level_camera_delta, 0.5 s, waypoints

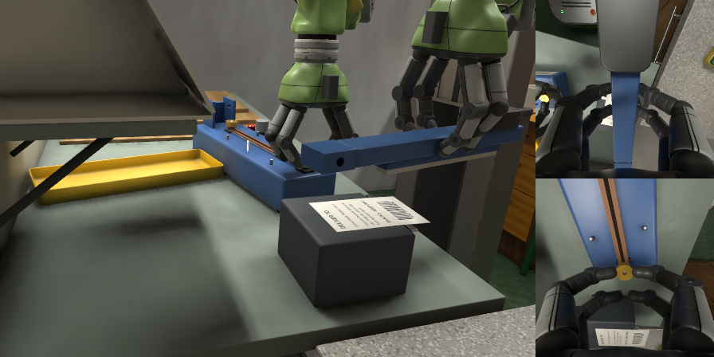R 73 218 643, 3 100 -8, 93 0 37, 17, tips 18 -16 130, 18 17 131, -18 11 129, -18 -11 128. L 203 132 518, 0 100 0, 52 0 -86, 29, tips 19 22 146, 18 -23 146, -18 -23 146, -18 22 146. Base. Camera 292, 2 35 94, 100 -5 0

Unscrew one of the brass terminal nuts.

R510500516500365500484t500506497i500490496m500496499r500504499 L500498500500500500485t500467483i499545473m499546472r499454471 B500500500
